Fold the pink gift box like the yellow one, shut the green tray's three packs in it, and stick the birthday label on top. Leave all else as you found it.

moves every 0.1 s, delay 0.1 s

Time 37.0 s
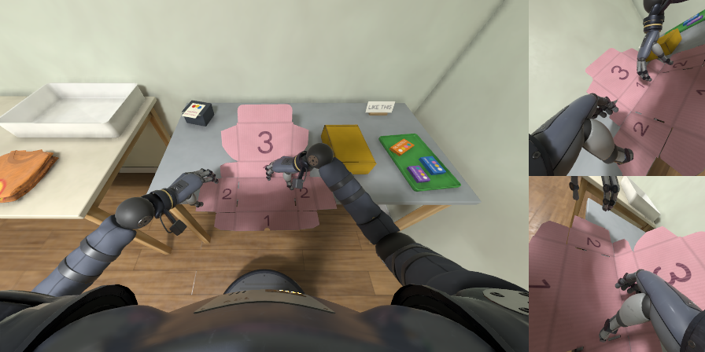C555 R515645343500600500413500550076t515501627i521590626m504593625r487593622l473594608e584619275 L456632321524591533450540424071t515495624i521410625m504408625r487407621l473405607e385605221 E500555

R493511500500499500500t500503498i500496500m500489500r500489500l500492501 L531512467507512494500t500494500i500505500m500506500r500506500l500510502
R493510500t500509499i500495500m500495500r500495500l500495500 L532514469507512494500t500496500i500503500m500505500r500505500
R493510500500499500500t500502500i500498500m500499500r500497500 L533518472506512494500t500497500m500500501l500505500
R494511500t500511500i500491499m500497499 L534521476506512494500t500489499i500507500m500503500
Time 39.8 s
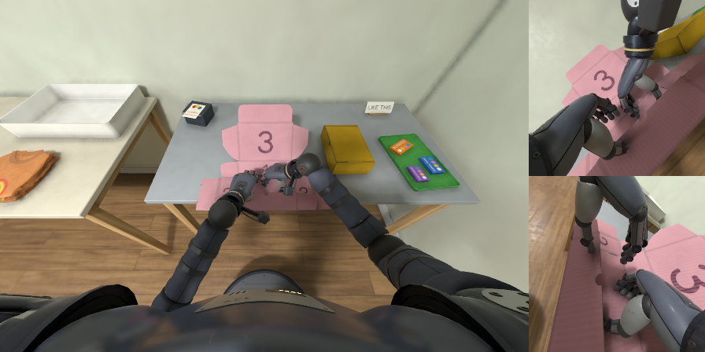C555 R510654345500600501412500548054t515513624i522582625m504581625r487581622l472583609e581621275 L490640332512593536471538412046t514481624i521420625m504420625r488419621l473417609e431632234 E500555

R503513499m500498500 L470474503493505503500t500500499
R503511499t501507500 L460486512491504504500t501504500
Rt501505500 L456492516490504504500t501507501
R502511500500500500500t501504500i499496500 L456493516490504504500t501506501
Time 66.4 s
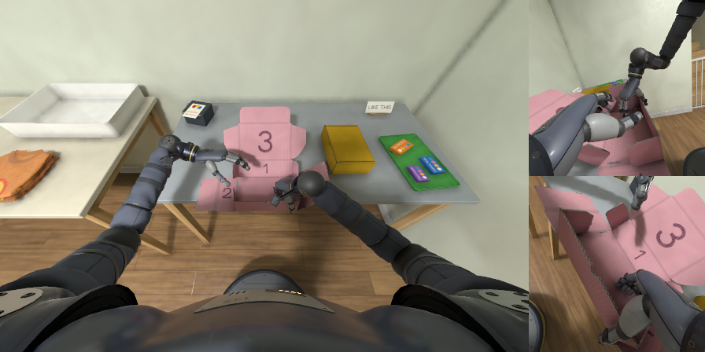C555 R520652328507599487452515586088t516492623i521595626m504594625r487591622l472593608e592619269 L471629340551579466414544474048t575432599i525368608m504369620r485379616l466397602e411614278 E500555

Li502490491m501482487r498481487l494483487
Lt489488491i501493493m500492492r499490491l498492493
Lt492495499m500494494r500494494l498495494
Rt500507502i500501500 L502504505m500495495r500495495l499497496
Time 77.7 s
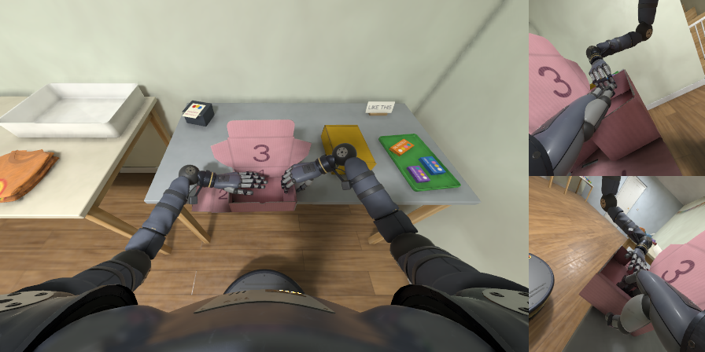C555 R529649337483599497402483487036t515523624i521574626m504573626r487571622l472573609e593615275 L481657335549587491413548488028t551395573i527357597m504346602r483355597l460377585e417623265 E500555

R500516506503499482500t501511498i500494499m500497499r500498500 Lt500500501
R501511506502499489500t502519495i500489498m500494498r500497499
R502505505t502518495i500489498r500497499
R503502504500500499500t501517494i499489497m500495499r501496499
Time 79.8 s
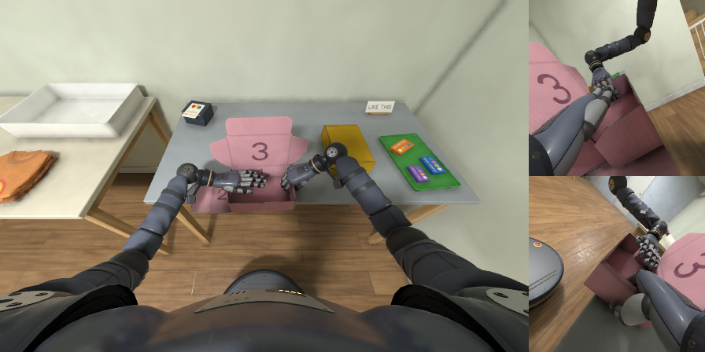C555 R529653339488599498402488485005t516543621i521563625m504562625r488562622l473561609e591615277 L482650334548587493413547485028t550394574i527357597m504346602r483355597l460377585e415623262 E500555

Rt500502499m500498499 L503463496503484507500t505501500
Rt500504499i500494498m500497499l500499500 L503463495504483507500t504501500
Rt500505499r500499500 L504465495504483507500
Rt500506498i499493498 L506467494503484507500
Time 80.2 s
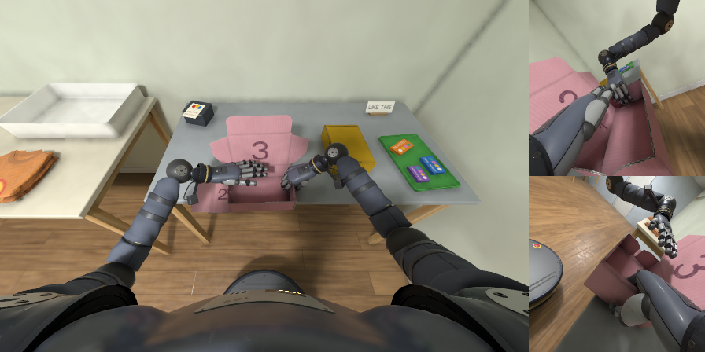C555 R529653339488599498402488485005t516542621i521563625m504562625r488561621l473561609e591615277 L483635333538592509414539466029t556396575i527357597m504346602r483355597l460377585e409622256 E500555

Rr500499500l500499500 L508473493502486506500t501500500
Ri499494499 L508481493502490504500t501500500
Rt500504499 L505491496501495502500t499500500
Ri500495499 L502497499t498499500
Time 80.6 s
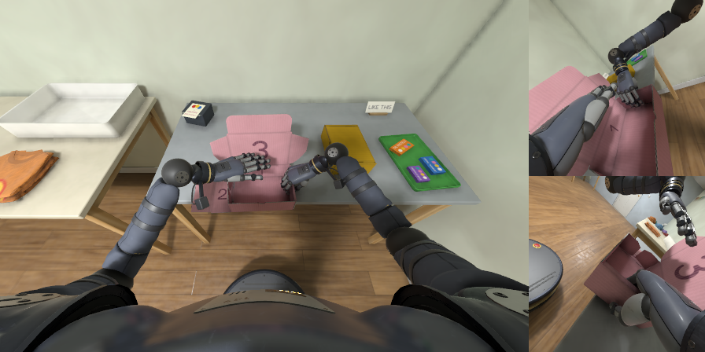C555 R529653339488599498402488485005t516543622i520563625m504562625r488561622l472560609e591615277 L485626331530594517418534454029t556396575i527357597m504346602r483355597l460377585e410623255 E500555

Rt501503499 Lt499500500
Rt500502499
Rt500501500i500496499m500498499
hold
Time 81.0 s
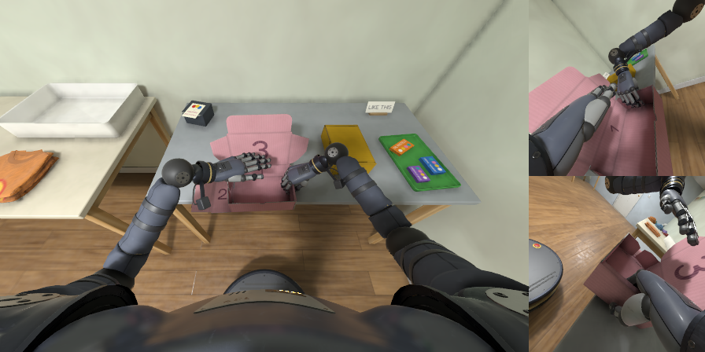C555 R529653339488599498402488485006t516541622i521563625m504562625r488561622l472560609e591615277 L485626331530594516418534454029t555396574i527357597m504346602r483355597l460377585e410623255 E500555

Rt500501500 L499500499
R501500499i500497499
Rt500501500
Ri500498499m500499500
R500500500t500501500
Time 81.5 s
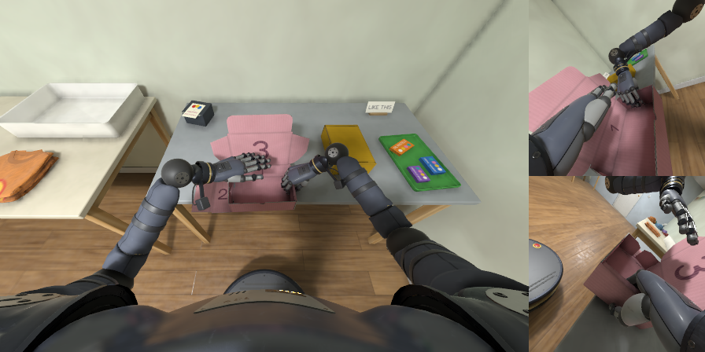C555 R529653339488599498402488485007t516540623i521562625m504561625r488560621l472560609e591615277 L485626331530594516418534454029t555396574i527357597m504346602r483355597l460377585e410623255 E500555

Rt500501500
Rt500500499i500498500 Lt501501501i499503504m500501502
Lt502509507i494522520m499518514r500509508l500501502
Rt500501500 Lt498522512i490554531m499571522r502547523l502519514
Lt487535512i491582524m501603490r505590506l510562515
Lt474544503i497573510m502587460r507591467l517580485
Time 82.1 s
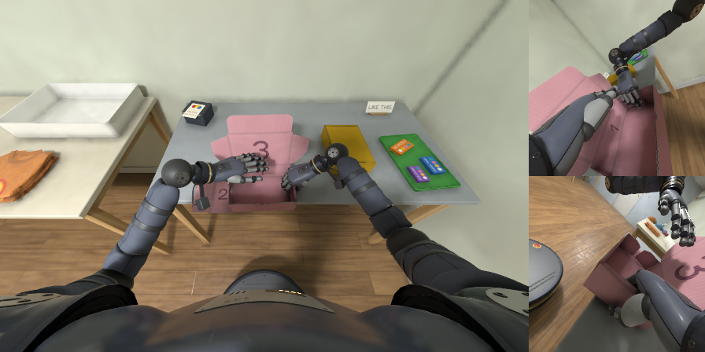C555 R529653339488599498402488485008t516539622i521562625m504561625r488560621l472560609e591615277 L485626331530594516418534454016t555404582i521377616m504370619r483368608l460381589e410623255 E500555

Lt471539495i501545498m503543455r506558450l514561462
Rm500499500 L500499500t478527493i501518497l510525463
Lt490512497i500508498m501502493l504504483
Lt497503498i500505499m500500495r500500494l501501494
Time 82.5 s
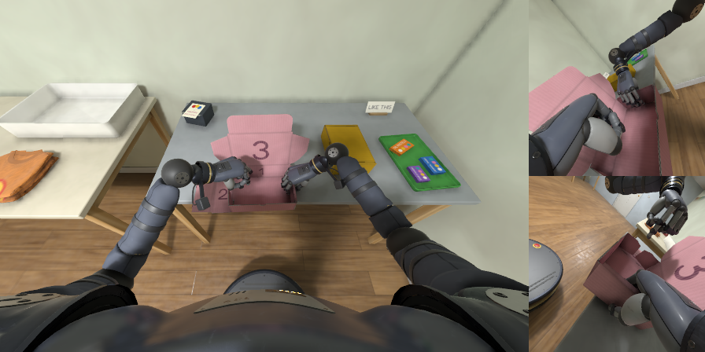C555 R529653339488599498402488485007t516540623i521562625m504561625r488560621l472560609e591615277 L485626331530594516418534454000t524453582i517449626m506457579r490460571l477461565e410623255 E500555

Rt500501500 L505501500500497499500t498501499i500502499l500500496
Rt500499500i500499500 L515501499500494498500t499501499l500499497
Rt499498500 L527501498500490497500t499501499m500500499r500500499
L537501498500486495500t499500500
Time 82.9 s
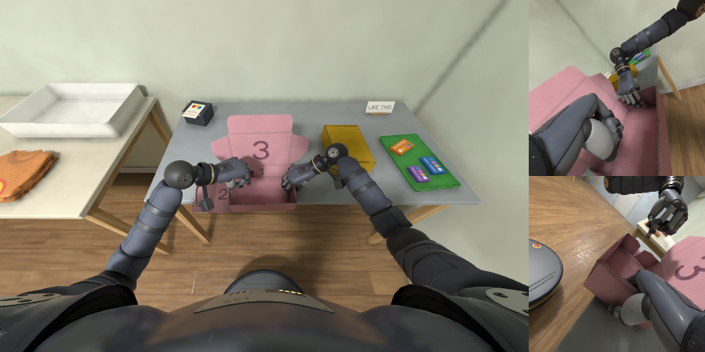C555 R529653339488599498402488485008t516539623i521562625m504561625r488560621l472560609e591615277 L488626331530594518420535451000t522456581i517453624m506457575r490460567l477461560e413624254 E500555

Rt499498500 L543502498500483494500t499500500
Rt500499501 L545503498500482494500i500498501e544513485
L544505497500482495500e533508491
Rm500500501 L543507497500483495500e529505493
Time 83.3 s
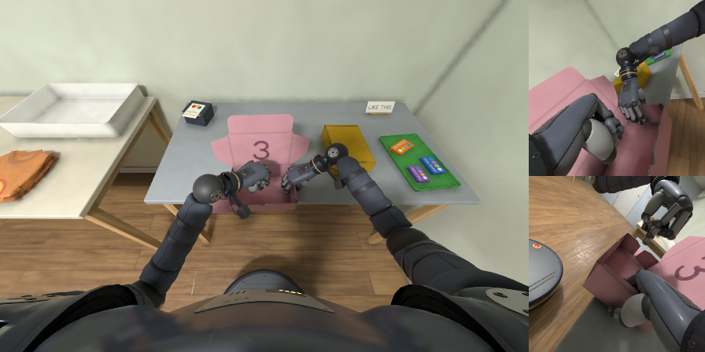C555 R529653339488599498402488485011t516536624i521562626m504561625r488560621l472560609e591615277 L507628330533591525440541432000t521456581i518454624m506457575r490460566l478461560e433632248 E500555

L542511498500483494500e530504492
L540516498500483494500e530503490
Rm500499499 L530518497500486495500e519502493
Rt499500500i500500499 L515517498e501500501
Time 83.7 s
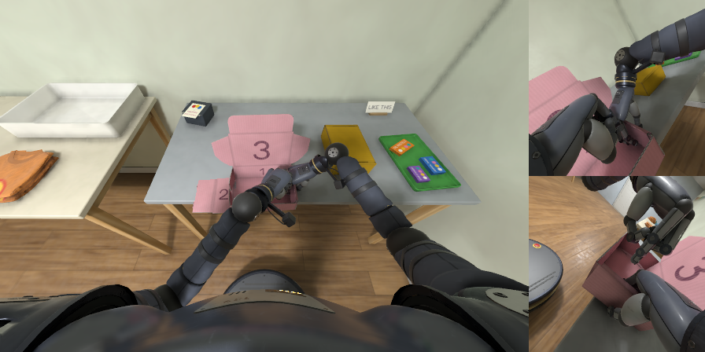C555 R529653339488599498402488485012t516536625i521562626m504561626r488560621l472560609e591615277 L523632330533589532459544420000t521456581i518452625m506457575r490460566l478461560e443633245 E500555

L502517500e487499507
L496517500e485499505
L496516499e490499500
Ri500499501
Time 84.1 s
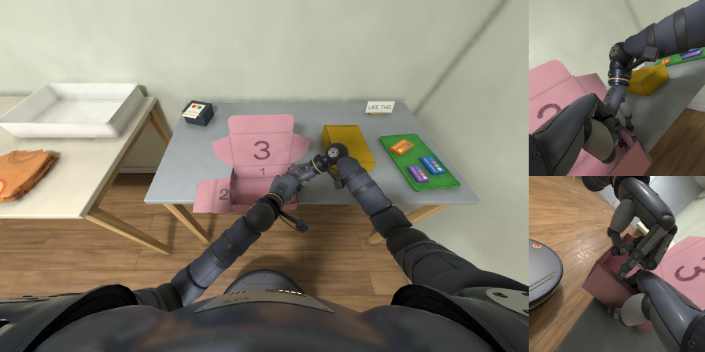C555 R529653340488599498402488485013t515535625i521563625m504561625r488560621l472560609e591615277 L527637329535587536465547419000t521456581i517450625m506457575r490460566l478461560e441632247 E500555

L498515502
Ri500499500 Li500503499
Li500504499
L498517502
L497523502i500505498
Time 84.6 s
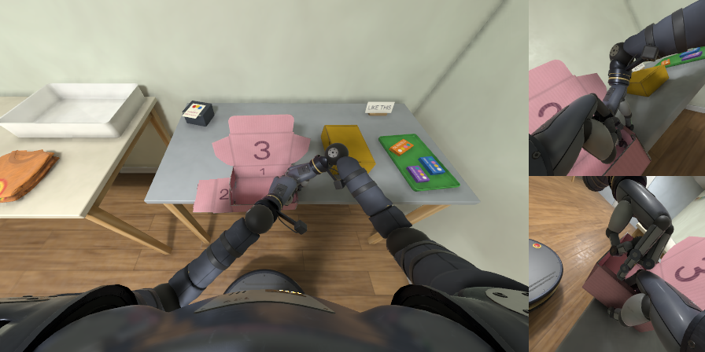C555 R529653340488599498402488485013t515534625i521562625m504561625r488560621l472560609e591615278 L527637329535586536466548419000t521456581i517450625m506457575r490460566l478461560e440632247 E500555

L496528501
L496532501i501506498
Rt502509497i500496499m500498499 L496533503i501509497
R501502503t502518494i500491498m500496499r500498499l500499500
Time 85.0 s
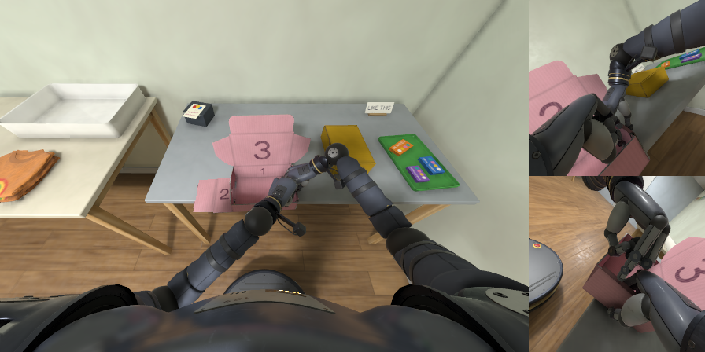C555 R529653340488599499402488485013t514534625i521562625m504561625r488560621l472560609e591615279 L527638329537585538466550421000t521456581i516445627m506457575r490460566l478461560e440633246 E500555

R502502504t504527488i499486495m500493497r500497499 Li502513496
Rt504529487i499485495m500492497l500498500 Li502514496
Ri499484494m501491496 Li502512496
R502501503r500497499 Li502513496
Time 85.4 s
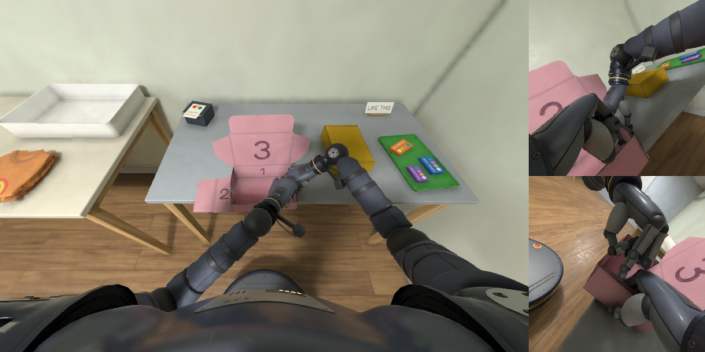C555 R530653340488599499402488485008t515537624i521561625m504560625r487559621l472558609e591615279 L527638329537584539466551421000t521456581i516446626m506457575r490460566l478461560e439633246 E500555

Rl500498499
Li502514495
Li503516494
Li503517494
Li503516494
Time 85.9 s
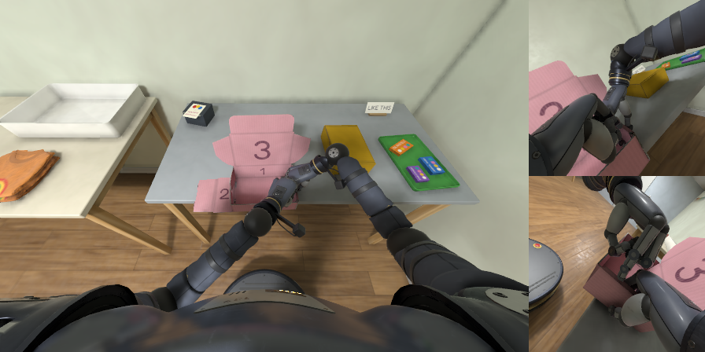C555 R530653340488599499402488485008t515537624i521561625m505560625r487559621l472557609e592615278 L527638329537584539466551421000t521456581i517446626m506457575r490460566l478461560e439633246 E500555

L498531504i501517493
L499528503i501518493
L498527502
L498525503i504520492
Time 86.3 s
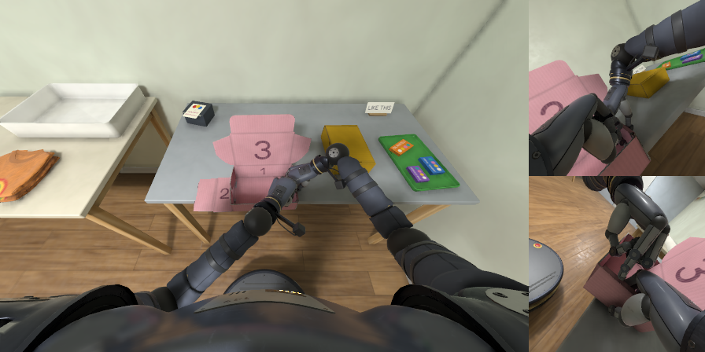C555 R530653340488599498402488485007t515538624i521560625m505559624r487558621l472557608e592615278 L527638329537585538467550420000t521456581i519447626m506457575r490460566l478461560e439633246 E500555

L499521502i499520492
L498519502i499521491
L498519502
L499517501i504517492
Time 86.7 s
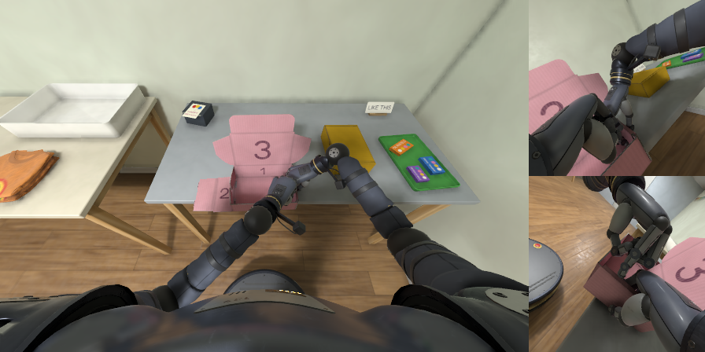C555 R530653339488599498402488485006t515538624i521559625m505558624r487557620l472557608e592615278 L527637330536585537466549420000t521456581i517452625m506457575r490460566l478461560e440633246 E500555

Rt502526488l501500500 L499516501i504517492
L499514501
L499514500
L498514500
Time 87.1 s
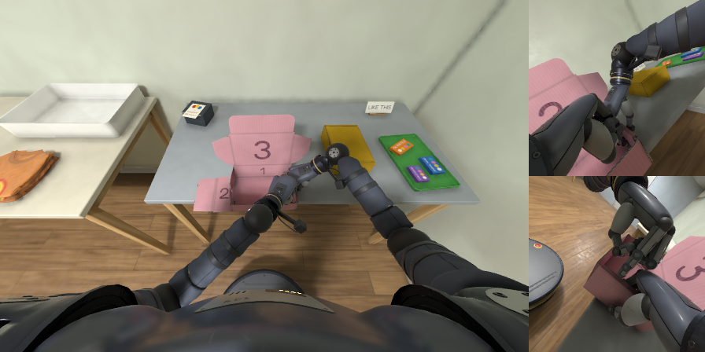C555 R530653339488599498402488485005t515539623i521559625m505558624r487557620l473557608e592615277 L527637330535586536466548419000t521456581i518455624m506457575r490460566l478461560e440632247 E500555

Rt502524489r501498500 Li503512494
hold
Li503510495
Li502510495
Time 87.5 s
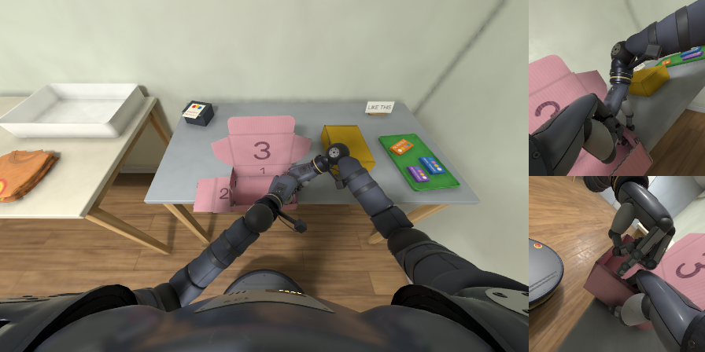C555 R530653339488599498402488485004t515540623i521559625m505558624r488557621l473557608e592615277 L527637330535587536466548419000t521456581i518457623m506457575r490460566l478461560e440632247 E500555

Li502509496
Rt501523489i499485494r500497499 L498519499
Rt501518493i499489496m500495498r500498499 L498524499i501508496
R499501502t500506498i500496499m500498499r500499500 L497527498
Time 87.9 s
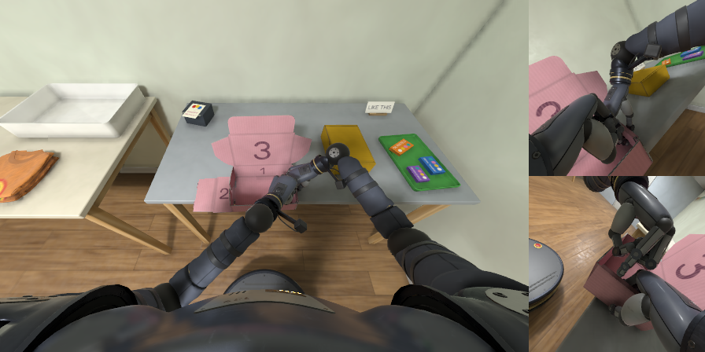C555 R530653339489599498402489485004t515540623i521559625m505558624r488557621l473557609e592615277 L527637330535586536466548419000t521457581i518455624m506457575r490460566l478461560e440632247 E500555

R498501502t500499500i500501500m500501500r500501500l500501500 L498530498
R498503503t500499500i500502500m500502500r500502500l500502500 L499529499
R495497502500500501500 L501516501i495497501
Ri500501500 Lt501498499m500500499
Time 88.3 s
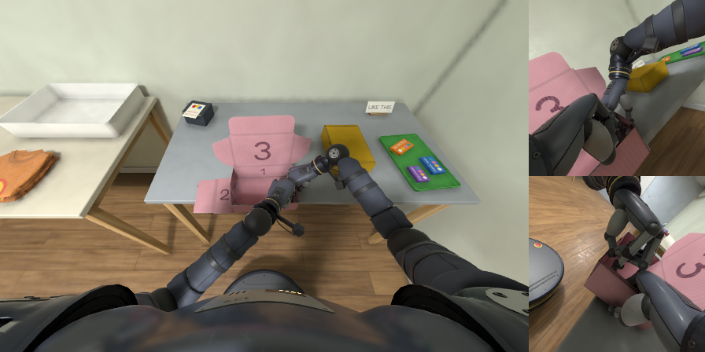C555 R530655339488599498402488485007t516538623i521560625m505559624r488558621l473558609e591615277 L526641329534586537466548419000t521458581i522460622m506456575r490460566l478461560e439633244 E500555

R496495500 Lt501497499i496494502
Li499497501m500500499
Rt499501499 Li499498501
hold
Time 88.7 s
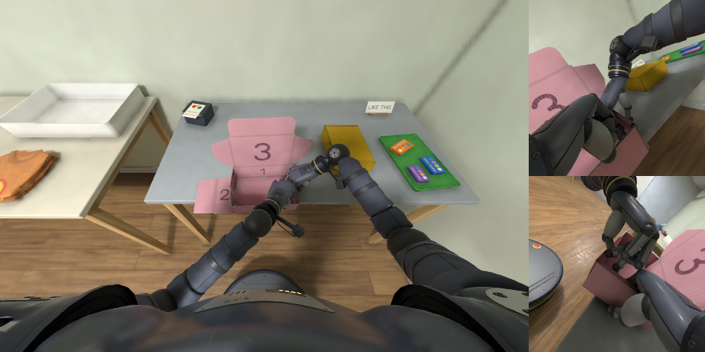C555 R530654340487599497402487486009t516537624i521561625m505559624r488559621l473559609e591615277 L526643328534587536466547418000t521456580i518455624m507458573r490460566l478461560e439633243 E500555

Rt499502499 Li499498501
Rt499498499i500505500m500505501r500504500l500504500
R497502498i500506500m500506501
R497503498t499498499m500506501 L500502503m499498502
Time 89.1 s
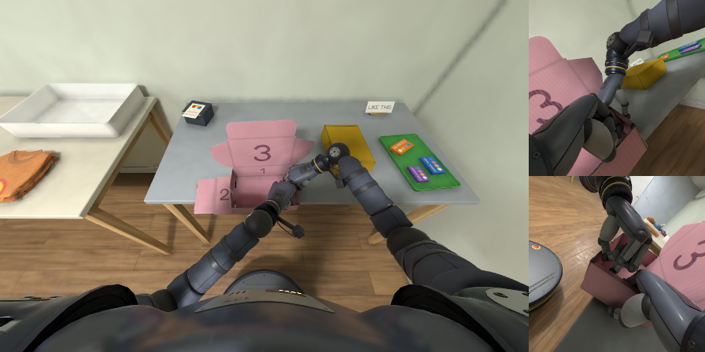C555 R530653340487599497402487486011t515535623i521562625m505561624r488560621l473561609e591615277 L526644328534587535466546418000t521455580i517453624m507458572r490460566l478461560e439633243 E500555

Rt500499500i501504500m500505501 L501493503t499500501
L502481504t499501501m499498503
Rm500500501 L503473504
Ri500500501m500497500 L501472503499500501500m500497503e504498517
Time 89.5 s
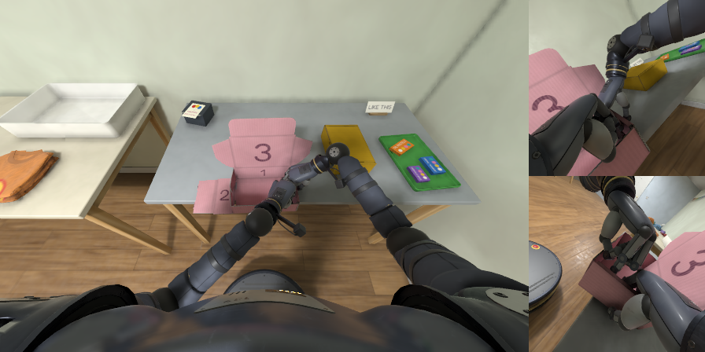C555 R530654339487599497402487486019t515533623i522567625m505566624r488563621l473563609e591615277 L527639328533588535466546418000t521455580i517453624m506457573r490460566l478461560e441632246 E500555

Rt501501500i499496500 L493475503496500503500m500499501e497496525
Rt500496501i499498500m500500499r500503500l499505500 L483479506493500506500e488492537
R499495500t500495501i500499500m500502500r500504501l499506501 L478486508490500509500m500501499e484488543
R500488500t500492501i500504500m499505500r500506501l499508501 L478492508488499510500e486485543
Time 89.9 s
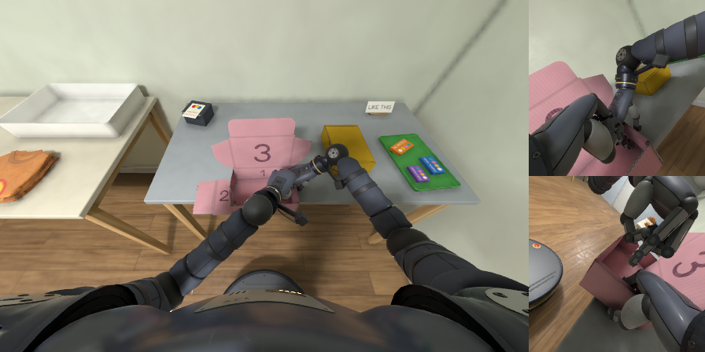C555 R529654339488599498402488485018t515532623i521565625m505564624r488564621l473565609e591615277 L522629330528592529463538415000t521456580i518454624m506455575r490460566l478461560e437629260 E500555

R500476500m499504501 L479495507488499510500e487484540
R501467500t500494501i500504501m499505501r500504500l500504500 L479497507488499511500e487482538
R500461500i500503501r500503500l500503500 L478499508488499511500e487480536
R498461500500501500500t500496500i500504500m500504500r500504500l500504500 L478499509488499510500e488480532
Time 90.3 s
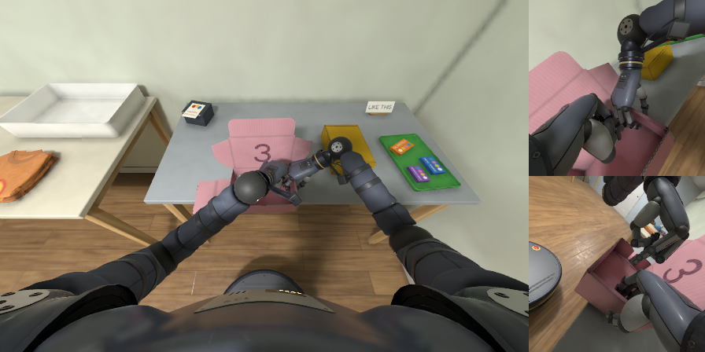C555 R529644339488599498402488485029t515525624i521569625m504568625r488569622l472571610e593613278 L513628332515598514461519410000t521456580i518454624m506456574r490460566l478461560e433624272 E500555

R489474499499507499500t500489500i500510500m500511500r500511500l500509500 L477500509488499510500e493483526
R480488498499514498500l500509500 L477500507489501510500
R474498497499517497500i500507500 L473500501495507505500
R474501497499517497500 L468500496500513500500
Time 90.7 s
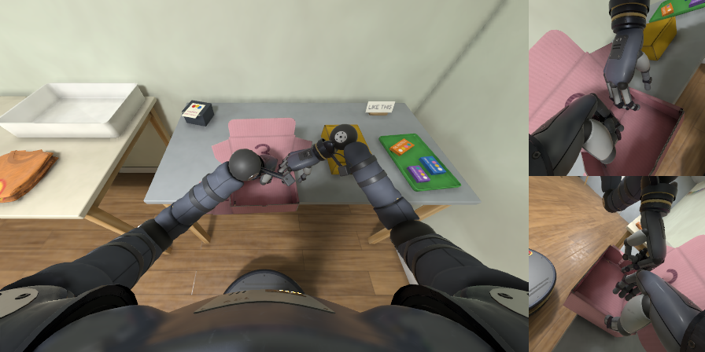C555 R524633339490599499401490499050t515515625i521579626m504579625r488580622l472581610e591613280 L502628335499600496459496409000t521456581i518454624m506456574r490460566l478461560e426616283 E500555

R475506497499517498500 L465501493502516497500
R476512498500517498500 L465502493503517497500
R481517498500517497500 L466503494503517497500
R486520498500517497500 L467503494503517497500
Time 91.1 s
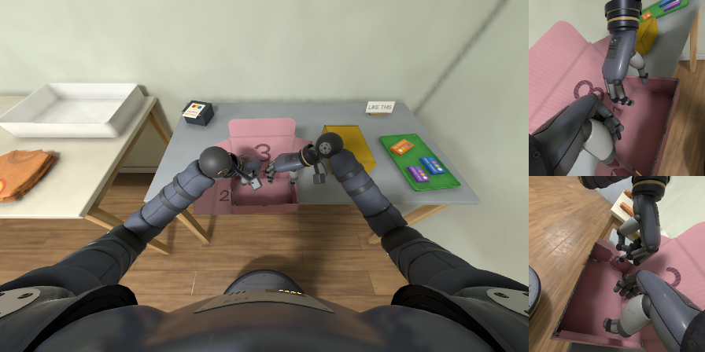C555 R514636338494600500403494524053t515513625i521580625m504581625r488581622l473582610e587617277 L487628333502600500438501421000t521456581i518454624m506456574r490460566l478461560e407613275 E500555

R490523499500517498500 L467504493502517497500
R492525499500516498500 L466504493502518497500
R496526499499516497500 L466504493502517497500
R498525500499516497500 L466505493503517497500
